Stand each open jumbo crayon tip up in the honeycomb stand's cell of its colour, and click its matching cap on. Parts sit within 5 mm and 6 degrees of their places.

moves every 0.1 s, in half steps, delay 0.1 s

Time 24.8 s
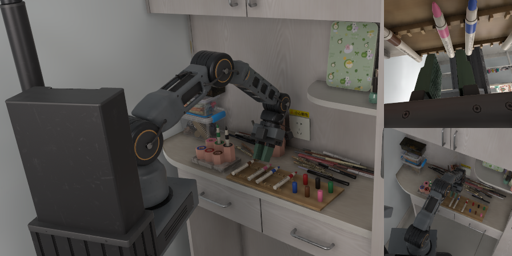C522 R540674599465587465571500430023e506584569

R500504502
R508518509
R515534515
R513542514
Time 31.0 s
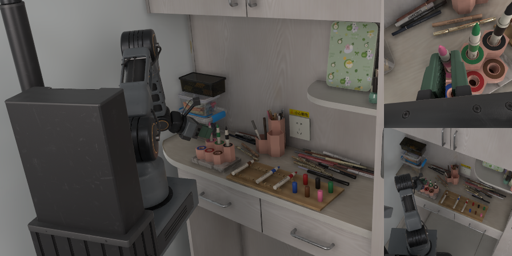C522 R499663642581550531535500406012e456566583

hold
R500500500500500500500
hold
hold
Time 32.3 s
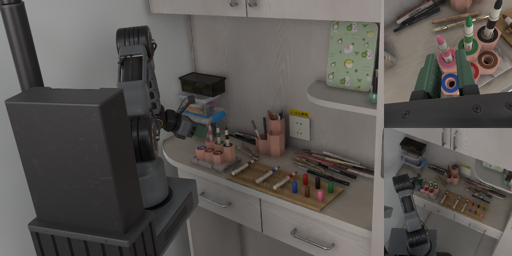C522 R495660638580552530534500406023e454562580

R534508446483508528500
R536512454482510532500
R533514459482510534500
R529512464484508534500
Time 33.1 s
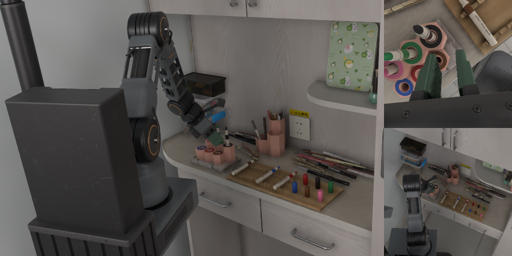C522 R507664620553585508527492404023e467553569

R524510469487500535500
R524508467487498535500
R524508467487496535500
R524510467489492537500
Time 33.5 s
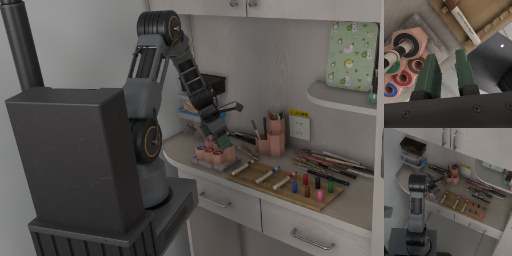C522 R512665613530595499529490405023e475552566

R522508469489490537500
R522506469489490535500
R522506469488488533500
R522508469488486533500
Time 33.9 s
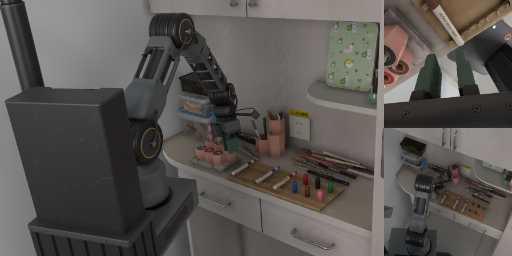C522 R517667607505600492537490407023e483555564

R522506469488486533500
R522506469486484533500
R524504469486482531500
R525506471485482529500
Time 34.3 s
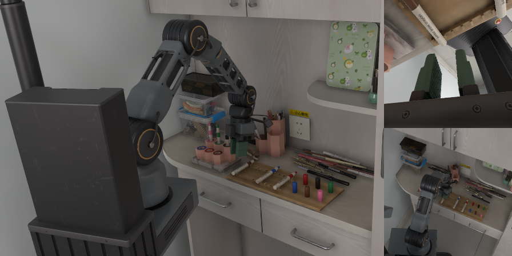C522 R522668600483597482548493413023e492560564

R525504471485482529500
R528506468485482529500
R532508467485482529500
R544512467485482527500
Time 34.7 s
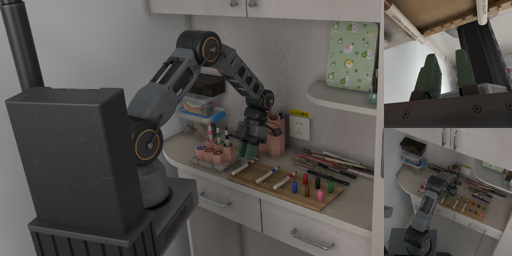C522 R528669594466589469561496421023e500569565

R553516469484482524500
R554522485489486516500
R547522501494492509500
R527514505
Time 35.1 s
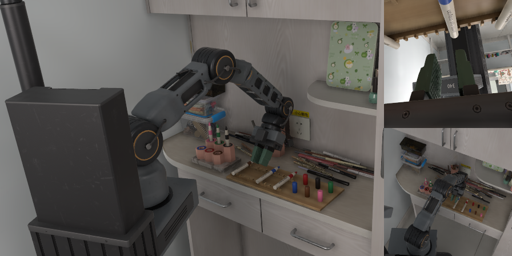C522 R538672588456578456570500429023e508583566

hold
R500500500
hold
R500504502
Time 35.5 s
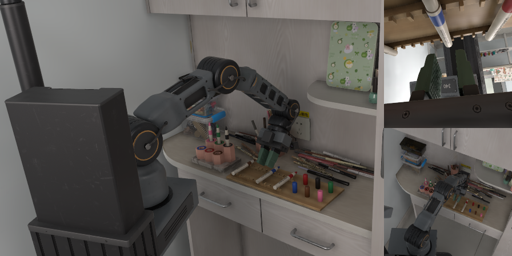C522 R541674589455577455571500430023e510589566

R508518509
R515534515
R513544514
R505540507
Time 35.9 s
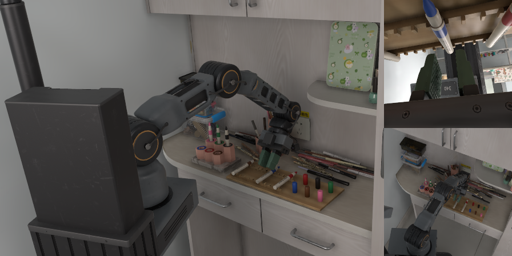C522 R543678591455577455571500430023e511594567

R502524502
hold
hold
R500500500500500500477
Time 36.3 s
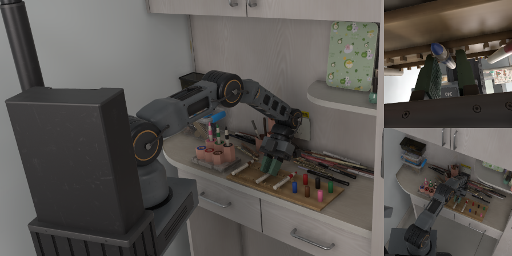C522 R544683591455577455571500430023e512599568

hold
hold
hold
hold
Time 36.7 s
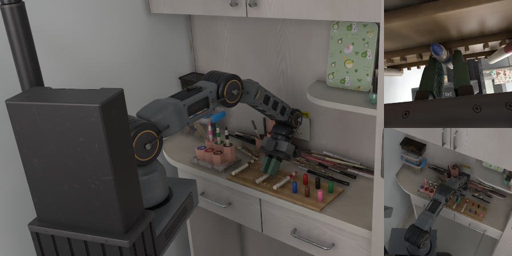C522 R544683591455577455571500430013e512599568

hold
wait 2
R495476497
R487452494502502498500
R465434501506510491500
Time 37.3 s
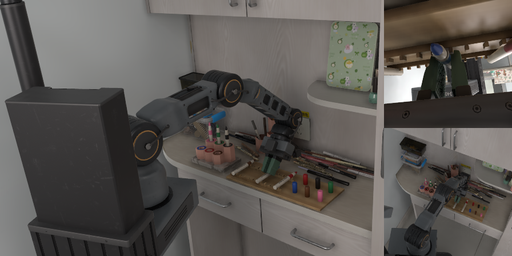C522 R544682591455577455571500430012e512598568

R445436509509520486500
R441448520513524481500
R445466529514526479500
R450480536515526475500
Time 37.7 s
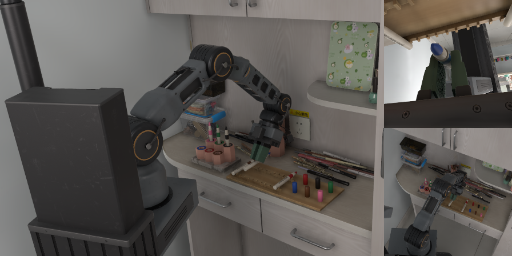C522 R534670593459584465563498422012e505577565

R451484538515526473500
R449486541515524473500
R450488545517520470500
R446490547516514466500
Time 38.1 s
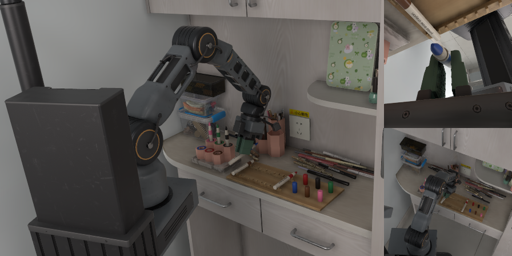C522 R524666601471594481547497412012e495563564

R445488550516510466500
R443488550516504466500
R443486550518498466500
R443486550518490466500
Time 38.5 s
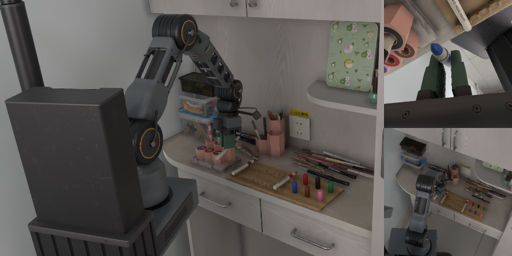C522 R512664611493600494539497408012e483554564

R443486550518486468500
R436486556518484470500
R429482561517486474500
R433484554513490483500
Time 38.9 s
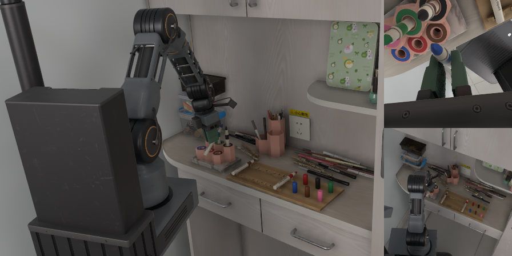C522 R499661622517598508546499411012e470550564

R449488541507494493500
R474494522
hold
hold
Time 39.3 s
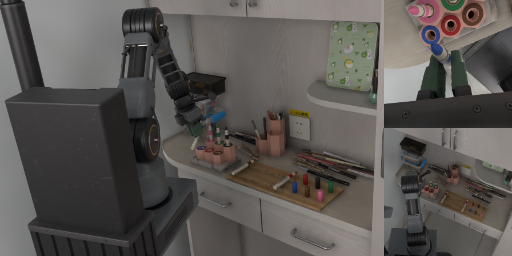C522 R488658630524596515551500414012e463549566

hold
hold
R500496510504500491500
R500492520509500482500
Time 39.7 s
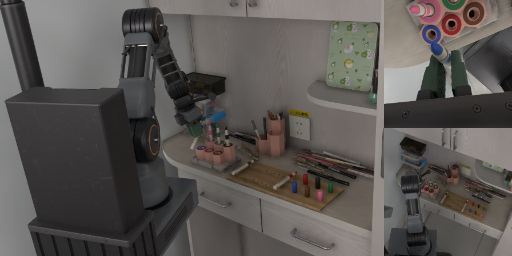C522 R489658630524596515551501414012e463549566

R501492524513500475500
R503494524518500470500
R502496522520500467500
R502498522520500467500
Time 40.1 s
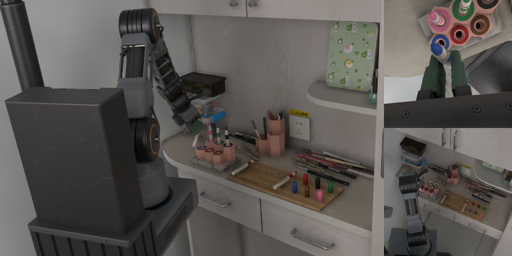C522 R489657635539589523551500414012e460550567

R504504520520500467500
R505510515520500467500
R502516512518500470500
R502520508513500475500
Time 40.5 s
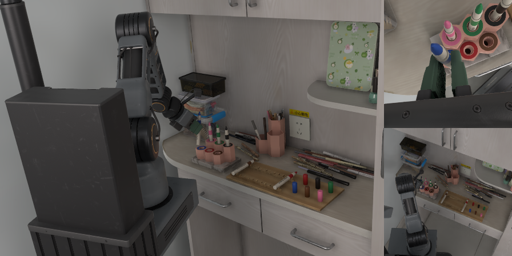C522 R489658639558574534551500414012e456553571

R501526504509500486500
R500534502
R500542500
R500544500
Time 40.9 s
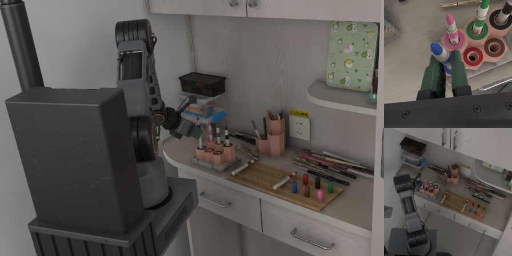C522 R489664640566564539550501414012e455560578

R500530500
hold
hold
hold
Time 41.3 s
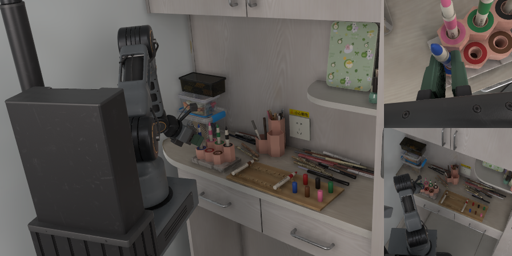C522 R489669640566564539550501414012e455563581

R500500498500500500511
hold
R500500500
hold
hold
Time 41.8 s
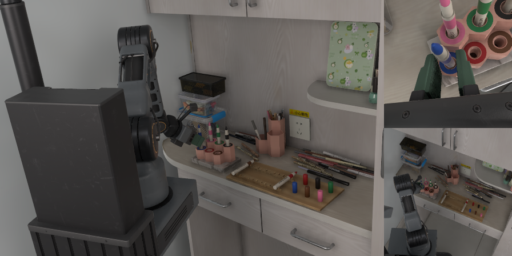C522 R489669640566564539550501414023e455563580

hold
hold
hold
hold
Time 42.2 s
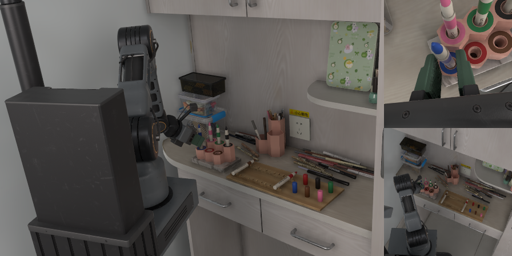C522 R489669640566564539550501414023e455563580

hold
R484488489498500500500
R469476476496502503500
R469470459494504509500
R486474448489508516500
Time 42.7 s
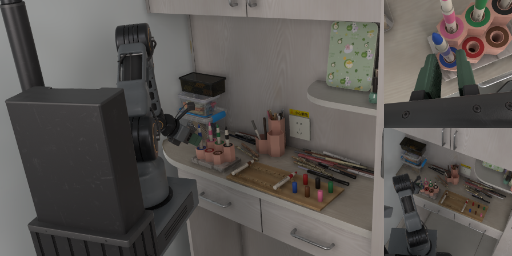C522 R486667637566565538550500413023e453560578

R508484447484510524500
R524494455481512528500
R531502463480512531500
R531504469482512530500
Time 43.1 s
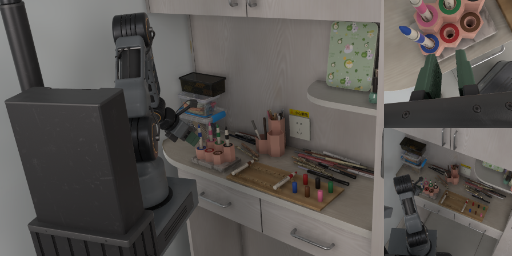C522 R486664627557578527545498411023e455552571

R529504474483510530500
R528506474484508532500
R528506474484504532500
R526504477486502531500
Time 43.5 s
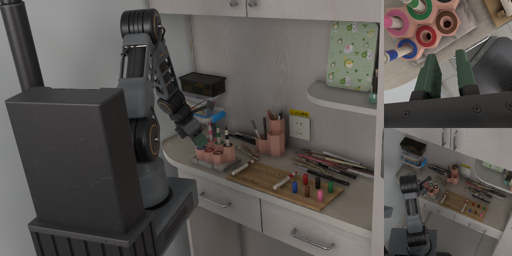C522 R493664621540591513539496408023e463550567

R526504477486500531500
R528504474484498532500
R528504474484496534500
R526504475484494534500
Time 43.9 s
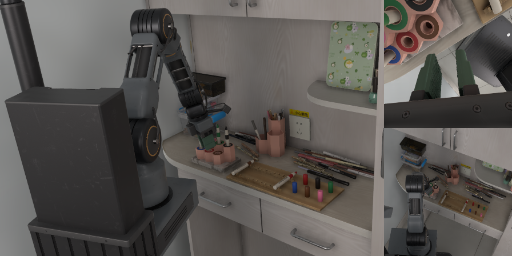C522 R499665616519598503539495408023e470550565

R526504477486490533500
R526504477486488533500
R528506478486486531500
R528506478484484532500
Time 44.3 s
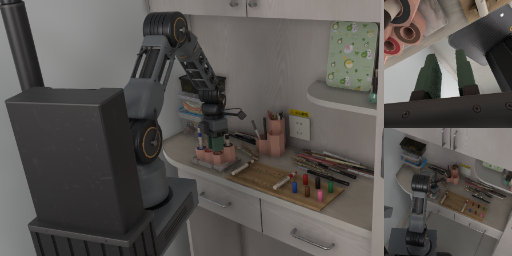C522 R504666611495600493546496411023e479554565

R527506480483482530500
R527506482485482527500
R531508484485482527500
R534510485483482528500
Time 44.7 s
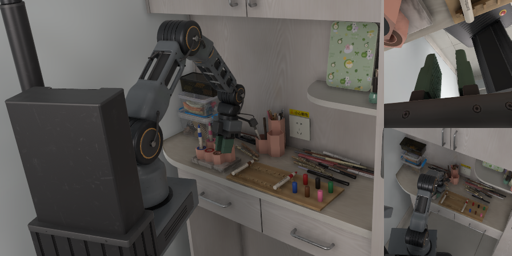C522 R510667607475595480557497418023e487561568

R541518490483480526500
R544526497484480522500
R544530506487486515500
R535530513492492510500
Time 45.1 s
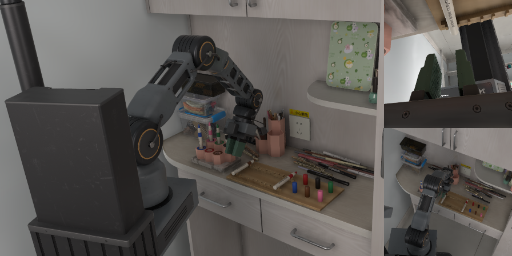C522 R518671605462586464568500427023e496574572

R520520510
hold
hold
hold
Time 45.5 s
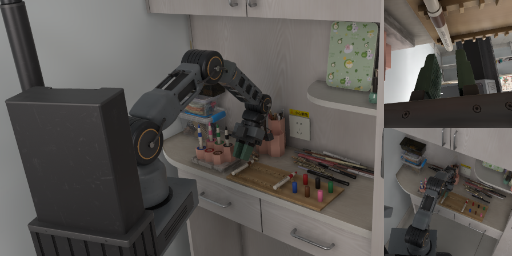C522 R523675607460582460571500430023e500584575

R508518511
R516536517
R515544513
R507538507
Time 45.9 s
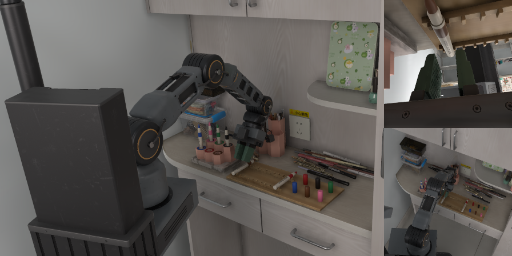C522 R525678609460583460571500430023e501588576

R502524502500500500500
hold
hold
R500500500500500500477
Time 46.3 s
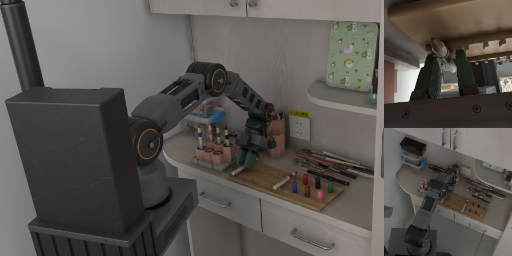C522 R526684609460582460571500430023e502593577

R500500500
hold
hold
hold
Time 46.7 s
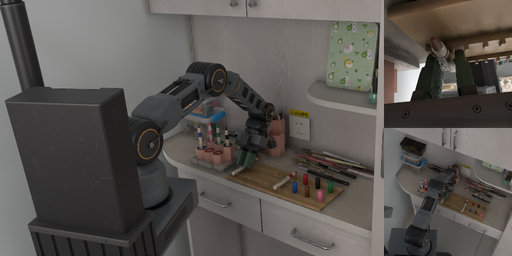C522 R526684609460582460571500430016e502594577

hold
hold
hold
R495478497
R491458494501502496500
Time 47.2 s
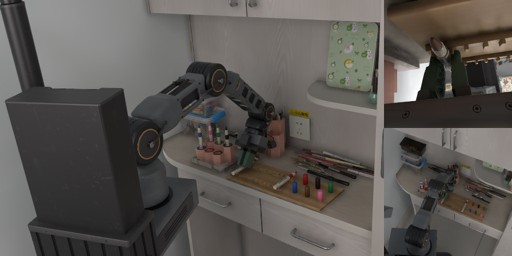C522 R526684609460582460571500430012e502594577

R486446491506508489500
R481450487509514482500
R478458490511520475500
R478466494513522473500
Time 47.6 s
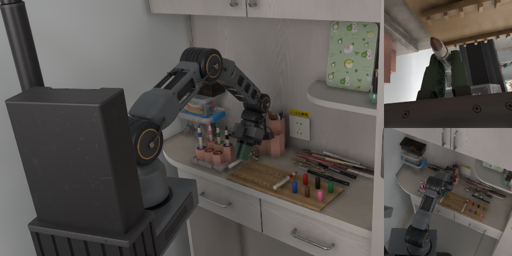C522 R523674608464586465567498426012e498579574

R480472500513522473500
R480474502513522473500
R476476505513522473500
R475476507513522473500
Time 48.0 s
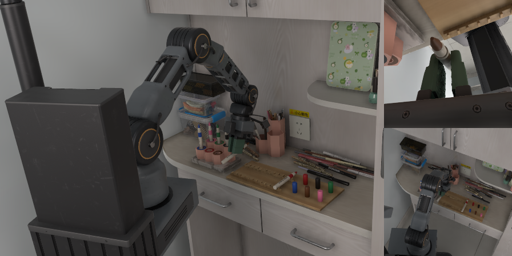C522 R519668607478595478553493416012e491564568

R475478509511520473500
R476480511513520473500
R474482513513522473500
R474484513513522473500
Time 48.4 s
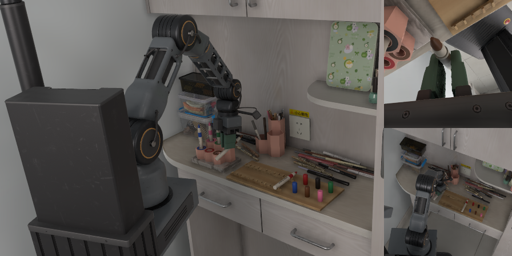C522 R513664609494599490538492408012e483555564

R473486516511522473500
R471488518513522473500
R468488523513520473500
R464490525513520475500
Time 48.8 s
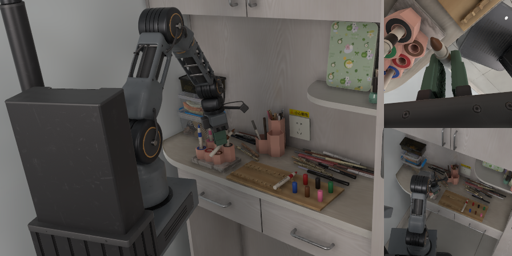C522 R508661612513599498521495402012e475549562

R462492526511516482500
R464492523506510489500
R477494517
R491498506502502498500
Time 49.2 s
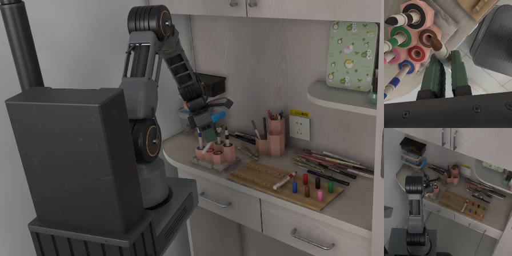C522 R500659617527596503511500401012e468548562

hold
hold
R504496509500500492500
R510494518501500484500
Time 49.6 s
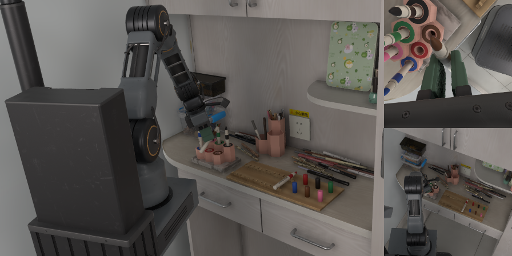C522 R499658618528596504510501400012e467547562

R510492520501500473500
R511494516502500467500
R511494516503500463500
R511496516503500463500
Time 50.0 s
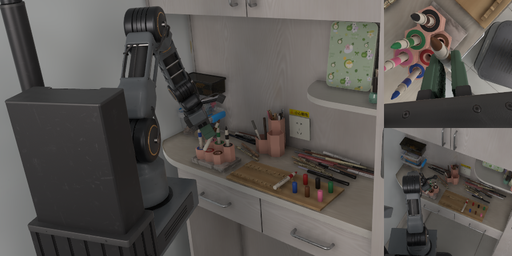C522 R501657621544590504510500400012e465549565

R509500516505500462500
R509504513505500464500
R508506511505500464500
R508508509503500465500
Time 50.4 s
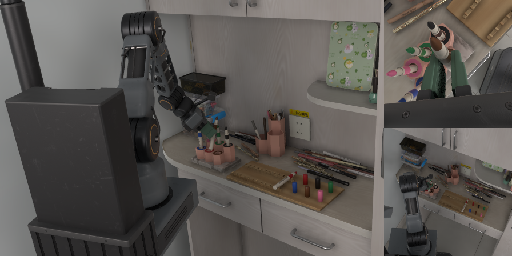C522 R503657625566575506510500400012e461553570

R505514507502500469500
R503520504502500477500
R502528500502500487500
R500534500
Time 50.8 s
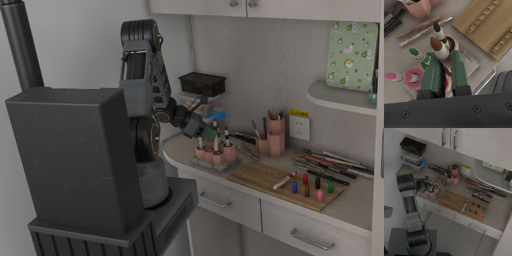C522 R504660626580559508509500400012e459559577

R500542500
R500544500
R500528498
R500510498
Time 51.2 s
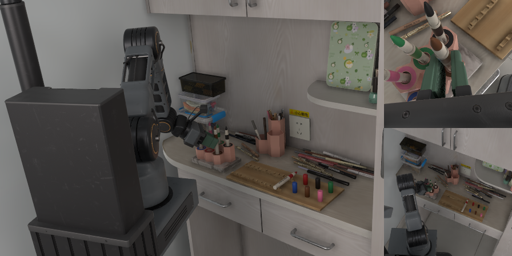C522 R504668626582557508509500400012e459565582

R500500500
hold
R500500500500500500511
hold
hold
